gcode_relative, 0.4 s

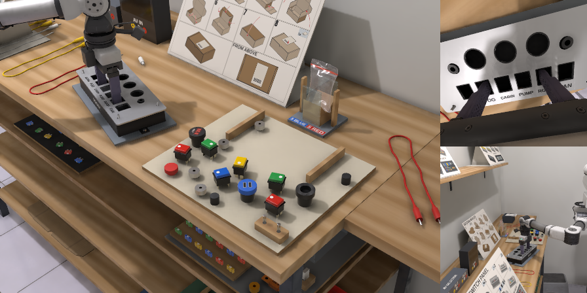R 641 148 53, -1 1 -100, -33 -94 0, 85. Base. Camera -36 -823 736, 59 54 -60, 66 -75 -4

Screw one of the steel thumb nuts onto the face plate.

G91 G1 X0.9 Y-0.2 Z19.5
